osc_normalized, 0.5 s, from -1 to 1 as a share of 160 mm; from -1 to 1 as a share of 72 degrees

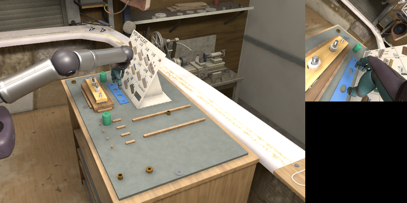R 675 266 73, -1 0 -100, 1 100 0, 66, tips 15 6 124, 21 87 126, 4 88 126, -13 88 122, -27 88 110. Base. Camera 271 -1053 792, 36 77 -52, 91 -42 0

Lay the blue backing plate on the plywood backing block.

[0.000, 0.000, 0.000, 0.000, 0.000, 0.000, -0.39, 0.000, -0.027, 0.000, -0.013, 0.039, 0.000, 0.000, -0.086, -0.025, 0.000, -0.044, -0.006, -0.004, -0.007, 0.001, 0.000, 0.000, 0.000]
